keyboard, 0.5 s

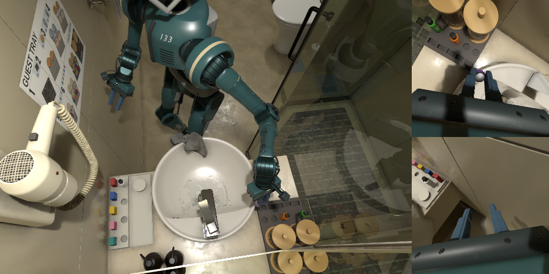R -370 930 580, -42 74 -53, -79 1 62, 35. L 243 927 169, 16 93 -34, -89 -1 -45, 18. Base. Camera 1912, 3 91 42, 100 -3 0

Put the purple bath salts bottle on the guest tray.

L> d69 f51 s37 q29 x6
